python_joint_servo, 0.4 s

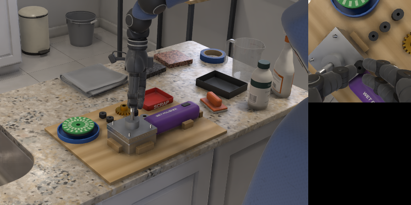R joints 136 19 -130 107 -49 41 -135, 706 -27 1028, -10 11 -99, 67 -72 -15, 9, tips 0 -16 176, 15 15 178, -15 15 178. Torso joints 566. Base. Camera -369 881 1784, 65 -60 -47, -66 -75 4
arm.servo_j([2.370, 0.325, -2.271, 1.865, -0.855, 0.710, -2.362])
arm.gripper.move(0.009)
arm.move_thumb(0.000, -0.016, 0.176)
arm.move_index(0.015, 0.015, 0.178)
arm.move_middle(-0.015, 0.015, 0.178)
torso.move(0.566)
base.move(0.000, 0.000, 0.000)

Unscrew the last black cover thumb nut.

arm.servo_j([2.300, 0.366, -2.160, 1.850, -0.992, 0.673, -1.562])
arm.gripper.move(0.010)
arm.move_thumb(0.000, -0.017, 0.176)
arm.move_index(0.015, 0.016, 0.178)
